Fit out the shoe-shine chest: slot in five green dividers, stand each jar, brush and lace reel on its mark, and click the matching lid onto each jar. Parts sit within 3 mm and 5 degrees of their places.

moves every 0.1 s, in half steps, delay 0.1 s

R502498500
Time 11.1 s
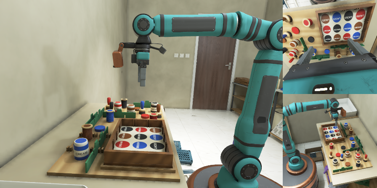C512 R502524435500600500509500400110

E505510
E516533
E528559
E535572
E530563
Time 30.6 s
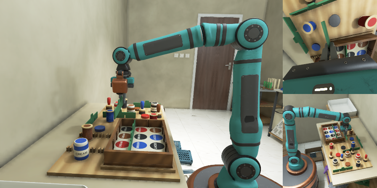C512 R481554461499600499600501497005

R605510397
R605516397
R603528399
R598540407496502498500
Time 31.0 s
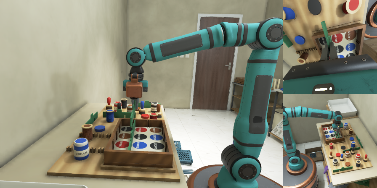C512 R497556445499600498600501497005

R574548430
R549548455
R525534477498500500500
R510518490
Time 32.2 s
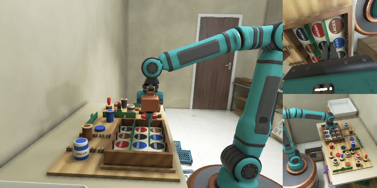C512 R511565431500600497600500497005

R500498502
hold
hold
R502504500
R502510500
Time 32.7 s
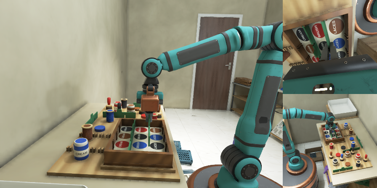C512 R511565431500600497600500497005

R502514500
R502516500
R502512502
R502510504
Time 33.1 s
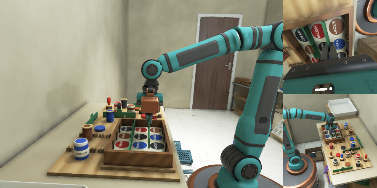C512 R511568431500600497600500497005

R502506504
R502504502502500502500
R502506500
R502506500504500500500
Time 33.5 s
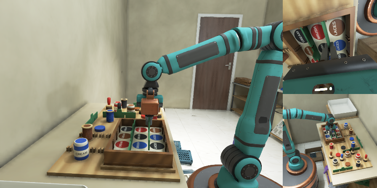C512 R511569431500600497600500497005

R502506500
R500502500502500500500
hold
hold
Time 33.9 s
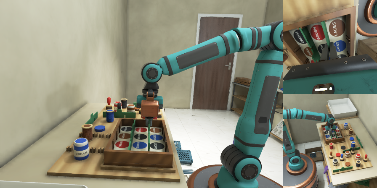C512 R511570431500600499600500497005

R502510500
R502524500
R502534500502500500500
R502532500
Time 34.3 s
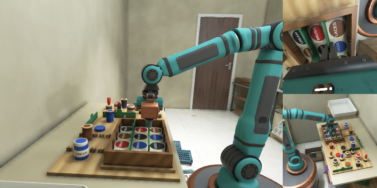C512 R511573431499600499600501497005

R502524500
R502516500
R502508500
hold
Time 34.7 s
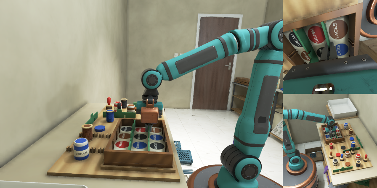C512 R511577431499600500600501497005

hold
hold
R502500500500500500513
hold
hold
